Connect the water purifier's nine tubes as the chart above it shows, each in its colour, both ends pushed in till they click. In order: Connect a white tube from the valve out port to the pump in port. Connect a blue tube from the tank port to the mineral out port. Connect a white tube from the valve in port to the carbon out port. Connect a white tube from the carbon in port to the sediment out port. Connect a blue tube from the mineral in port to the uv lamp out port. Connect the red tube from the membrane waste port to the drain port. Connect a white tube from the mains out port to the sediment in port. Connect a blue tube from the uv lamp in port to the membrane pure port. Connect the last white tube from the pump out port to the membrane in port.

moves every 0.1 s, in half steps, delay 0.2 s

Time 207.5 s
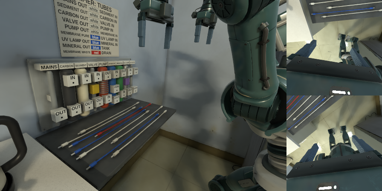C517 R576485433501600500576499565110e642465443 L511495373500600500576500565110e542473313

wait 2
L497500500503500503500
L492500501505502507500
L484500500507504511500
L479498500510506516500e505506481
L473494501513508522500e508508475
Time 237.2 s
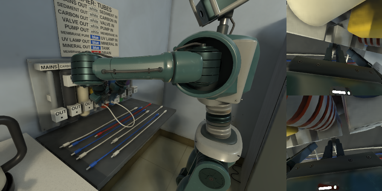C517 R449579459454589506550521584013e540511490 L439579446486581557547455576013e465513343

hold
L501498498
hold
hold
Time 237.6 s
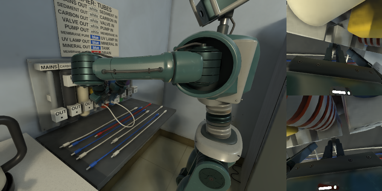C517 R449579459454589506550521584013e540511489 L439579446486581557547455576013e465513343

hold
R503498500501502498512 L501498498500500500511
hold
R503498500
R502500501500500500500
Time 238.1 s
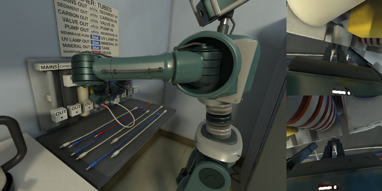C517 R450579459454589507551520584019e539511489 L439579445486581557547455576022e465513343

R502500501 L500500500
R505494497 L505494494
R512488495 L512488486
R525480489500502500500 L521480478500498500500
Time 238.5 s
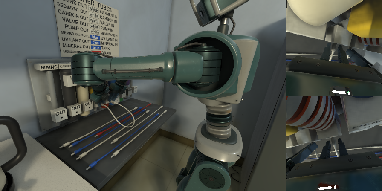C517 R450579459454589507551520584025e540511489 L440578445486581557547455576024e465513343

R538476483500504500500 L531478469497496500500
R554476473498508499500 L550480459496492499500
R569482464500512497500 L565484450496490499500
R580490455501514496500 L579490446496486499500
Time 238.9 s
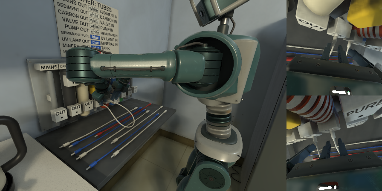C517 R457574456454589508553520583025e542507492 L445574440484582555545456578024e465509338

R582496452501516496500 L585496443494484498500
R583498455500520497500 L582500443494482498500
R581500466500522497500 L570502442493480499500
R577506484501526496500 L553506437491476498500
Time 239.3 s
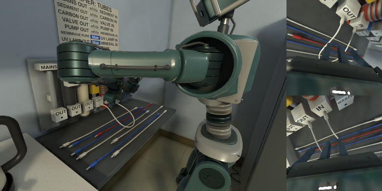C517 R474572446457590513562519576025e544504495 L462572427479583551536458583024e466507327

R570512501501530496500 L533512433490472497500
R565518519501532493500 L512518429488470495500e509500474
R564522530501534493500 L499520426487468497500e510500472
R563522534501536493500 L495520425487466497500e512504471
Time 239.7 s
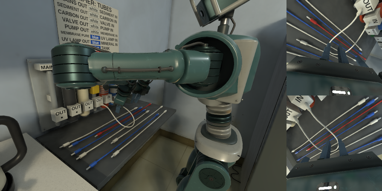C517 R490573444463590521577517562025e545503496 L472574413471587541519463591024e468508320

R563522534502536494500 L495522425487464497500e510502469
R563522534502538494500 L495520425487464497500
R560522535501538496500 L497520426487466497500
R557524535500536494500 L495524428487466497500
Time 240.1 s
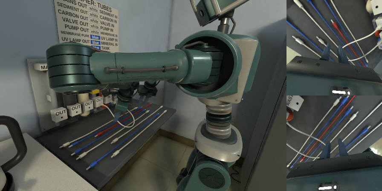C517 R504578452474591531591513539025e549506500 L471578397464590524493471596024e471509314

R556528536501536493500 L491526430488466498500
R549532538502536494500 L486530436488466498500
R540534539502536494500 L481534442487464497500
R535538542502538494500 L477538447487464497500
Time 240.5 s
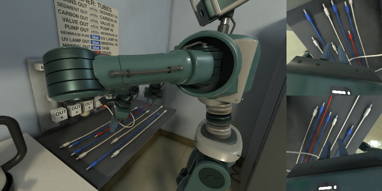C517 R516584460487592537599509512025e554510504 L469583381462592507468480593024e474510307

R532540543502538494500 L477540449487466497500
R529542543501536496500 L474540450488466498500
R525540542501534496500 L473538454488466498500
R512534542501532496500 L467534467488468498500
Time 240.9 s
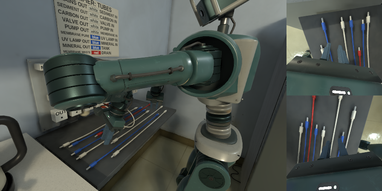C517 R524592469502592540599505484025e559515507 L464592370465593488444489582024e475513306

R495526540501528496500 L460526485491474498500
R472516539500522497500 L448514506493480499500
R454508539500516497500 L439508522496484499500e478502547
R442502540500512497500e476494488 L435504534496488499500e476498556
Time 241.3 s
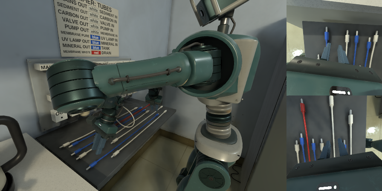C517 R525599478514591538592502462025e563519509 L456598364470592474427496568024e474516308

R437500541500512500500e472492484 L431500539496490499500
R435500540500512500500 L431500541497490500500
R437500538501510498500 L434500541497490500500
R443500536501508498500 L441502536497490500500
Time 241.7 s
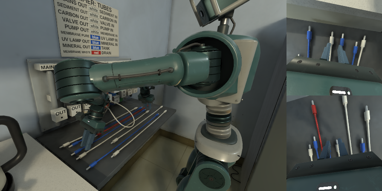C517 R512600487520591536588500452025e559519506 L441599371474591468421499561024e469516320

R451500530500508500500 L447500531497492500500
R465500520500506500500 L464500522500494500500
R480500512 L477500512500496500500
R492500506 L489500504
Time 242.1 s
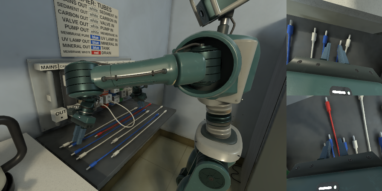C517 R501600494523591535584499446025e553520501 L429599379477591464417500555024e466518333

L497498503
R500500500
hold
hold
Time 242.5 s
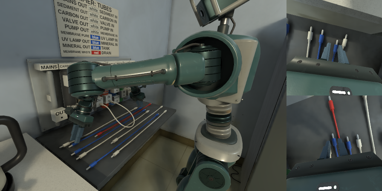C517 R499600495523591535584499446025e551520500 L427599380477591464416500554024e466518336

hold
R500502500 L497504503500502500500
R500504500 L496506507
R498506499502498501500 L498506509500502500500
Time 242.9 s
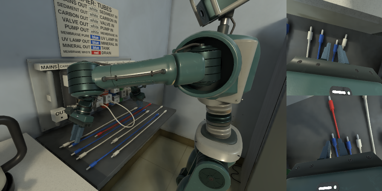C517 R499600495523591535584499446025e551520500 L427599380477591464416500554024e466518336

R497506500 L498506509
R500504500 L496506507502502501500
R500506500500498500500 L496506507
R500508500 L499506504
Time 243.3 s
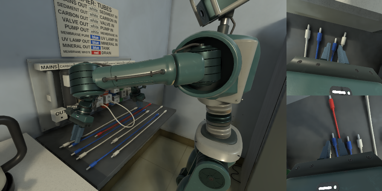C517 R498601495522591536584500447025e551521499 L426601382477591465417500555024e466519338

R500508500500500500492 L502506501500500500493
R499506502 L501504498
R497506500 L500504497
L501502498
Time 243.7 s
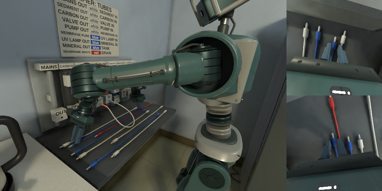C517 R499603495522591536585500447018e551521499 L426602383476591465417500556018e466520338

L501502498
R500502503 L501502498
R499504502 L501504498
R500504500 L501506498
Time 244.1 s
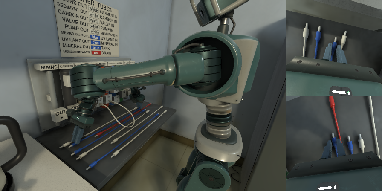C517 R498603495522591536585500447017e550522499 L426603383476591465417500556017e466520338

R500504500 L500508500
R500504500 L500508500
R500506500 L500506500
R500506500 L500506500
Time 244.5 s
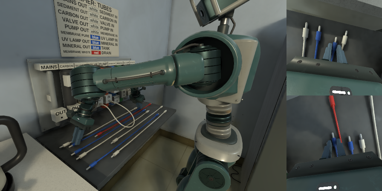C517 R498604495522591536585500447016e550522499 L427604382476591465417500556017e466521338

R500506500 L500506500
L500504500
hold
R500504500500500500484 L500504500500500500483
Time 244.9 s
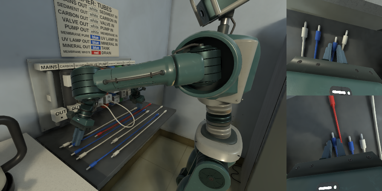C517 R498605495522591536585500447016e550523498 L427605382476591465417499556017e466521339

hold
hold
R499504502 L499504502
hold
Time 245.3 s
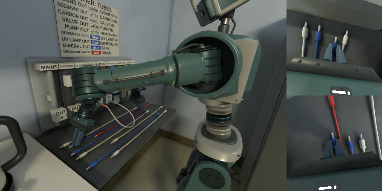C517 R498605495522590536585500447013e550523498 L427605382476591465417499556013e466521339

hold
R499496502 L499496502
R500486500 L500486500
R505470497500498500500 L507470495500502500500
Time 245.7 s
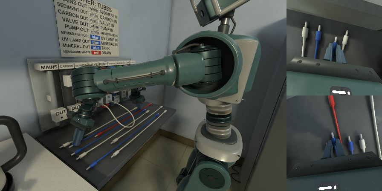C517 R498605495522590536585500447013e550523498 L427605382476591465417500556013e466521339

R518458491500496500500 L517458489500504500500
R535458480500494500500 L536456478500506500500
R553460469500492500500 L554458467500508500500
R566466459500488500500 L571466456501510498500
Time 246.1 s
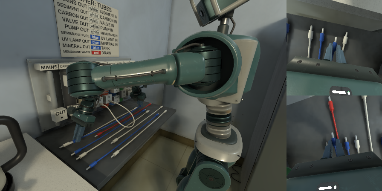C517 R501598494521591537586501449013e552520501 L429598381475591466418499558013e466518335

R576470454498488499500 L581470451501512498500
R577472452500486497500 L585472452500514500500
R574468455500484497500 L581468456500516500500
R561458465500480500500 L571460471503518500500
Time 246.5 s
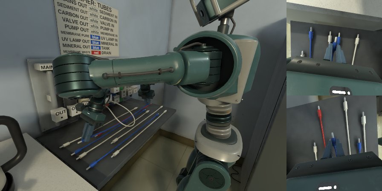C517 R516591484517591538590501457013e560514507 L445590371472591470424498565013e469513320

R546446476500476500500 L559446489503522500500e517472462
R527432489500472497500 L542432512503528500500e508468478
R513420500500468497500 L528422529503532500500
R505416507500464500500 L523416541503534500500
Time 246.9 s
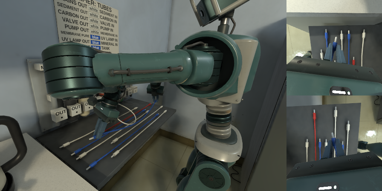C517 R528580478510591541596501473013e566510511 L460580366467591476435496576013e473509307

R502418510500464500500 L524418546506534500500
R502428513501466498500 L529428556506534500500
R502440513501470498500 L535440567504532501500
R506454515500472500500e542474509 L541454579504528501500
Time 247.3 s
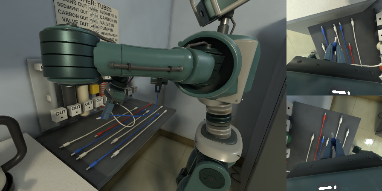C517 R529562479499591542600501499013e574500514 L465562375462592489456493589013e474503307

R509464518500474500500e546480510 L547466587503526500500
R510472519500474500500e550484508 L550470592504524501500
R509472521500474500500e550492508 L552472594504524501500e483474598
R509472521498474499500 L553472592504524501500e490472599
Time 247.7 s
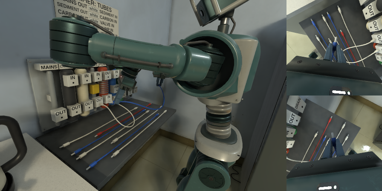C517 R531553483491590542598501521013e583494516 L475553393460592499476491597013e469497321

R509472518498476499500 L553472592504524501500e497474597
R507472519500476500500 L552472594503526500500
R504472519502474501500 L548472595504526498500
R501476524500474500500 L541476597506524500500
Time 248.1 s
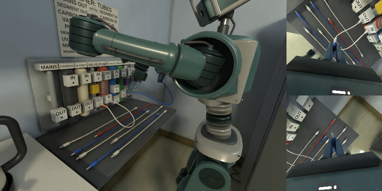C517 R532547487484591538592500539013e594493518 L487546413460591509494488599013e466491343

R494480529500474500500 L537478599504526501500
R487482531500476500500 L531482602504526501500
R483482533500476500500 L526484606506526500500
R482484534500474500500 L523484606506526500500
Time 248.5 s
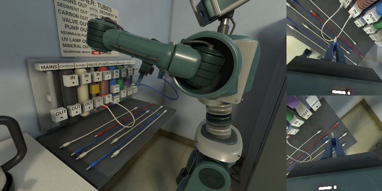C517 R532542492476591534582500557013e605494518 L496541434463591518513486598013e469488362

R482484534500474500500 L522484607506524502500
R480486536502474501500 L520484606506524502500
R475486536502474501500 L511486601506524500500
R462490539500478500500 L492488590506522500500
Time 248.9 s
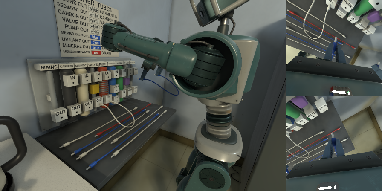C517 R528538500470591529570500571013e611495518 L502538458466590527531484594013e476488378

R450494541500482500500 L470492579504518501500
R434498544500486500500e463488503 L446498567504514501500
R424502546500488500500 L427504556503512500500
R423504545502492501500 L420506548503510500500
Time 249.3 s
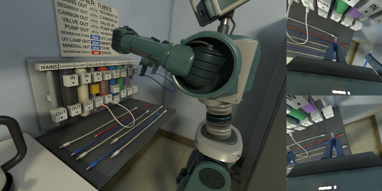C517 R519536509466591524558501582013e610496518 L499536477471589534545481587013e482489389

R428506542502494501500 L424506543502506501500
R442504535502496501500 L436506535502504501500
R456504528 L450506526
R470504520 L466506516
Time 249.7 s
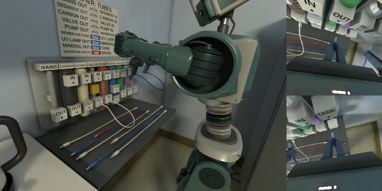C517 R502537518464591522553500585013e598494518 L484537487473589536551481584013e484493392

R484504510500500500500 L479504509
R492502504
L497500500
hold
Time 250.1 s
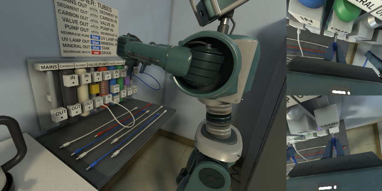C517 R497538522464591522552500585013e591494518 L478538491474589537551481584013e485495395

hold
hold
hold
R497500503 L496500502
R495502503 L495502503
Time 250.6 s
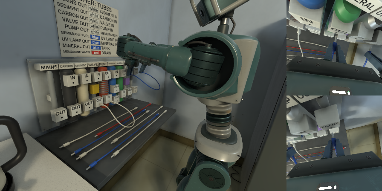C517 R496538522464591522552500585013e591494518 L477538491473589537551481584013e485495395

R492504504 L493504505
R490504505 L493504505
R492504504 L492504504
R493502505 L493504502
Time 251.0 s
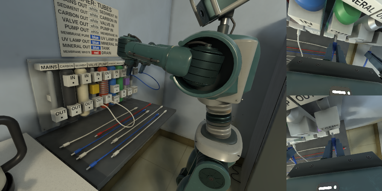C517 R495538523464591522552500585013e590494518 L476538491473589537551481584013e486495395

R492502506 L492502504
R492500504 L493500505
R492500504 L493500505
R492500506 L493500505
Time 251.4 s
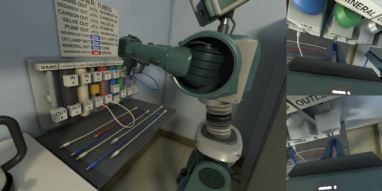C517 R493539524464591522552500585013e588495518 L474539492473589537551481584013e486496396

R492500506 L490500505
R492498506 L488498505502500501500
R493498505502500501500
R496498505
